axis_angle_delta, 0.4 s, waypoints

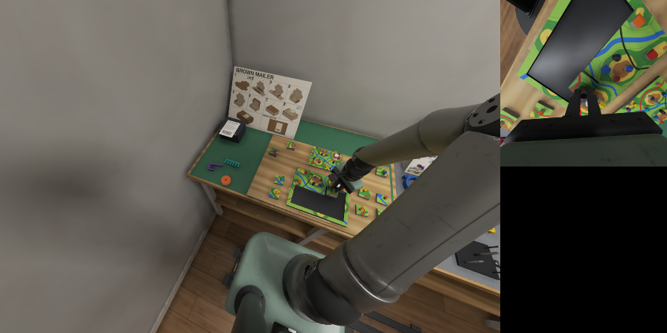R 427 -55 67, 0 0 -100, 71 71 0, 12. Base. Camera -2 176 725, 51 20 -84, 37 -93 0

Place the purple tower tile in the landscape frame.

position: 0.3 0.4 -1.6; rotation: -0.33 -0.94 0.11 0.1; gripper: 0.0
base: 0.0 0.0 0.0
